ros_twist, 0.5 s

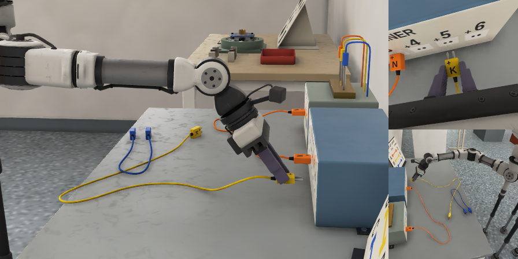R 949 -271 59, 58 1 -82, 3 -100 0, 24. Camera 974 -1332 452, -17 95 -28, 99 17 -2

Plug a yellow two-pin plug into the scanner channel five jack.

twist: {linear: {x: 0.005, y: 0.002, z: 0.001}, angular: {x: 0.01, y: 0.01, z: -0.01}}
gripper: {position: 0.000}
